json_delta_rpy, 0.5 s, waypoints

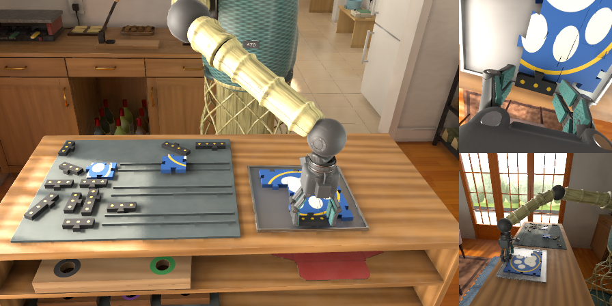R 879 162 38, 1 0 -100, -7 100 0, 82. Base. Camera 1680 -42 725, -85 -2 -53, -3 100 2

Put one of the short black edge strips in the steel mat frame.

{"arm": {"position": {"x": -2.4, "y": -0.2, "z": 12.7}, "rotation": {"roll": 0.4, "pitch": 0.4, "yaw": 0.0}}}
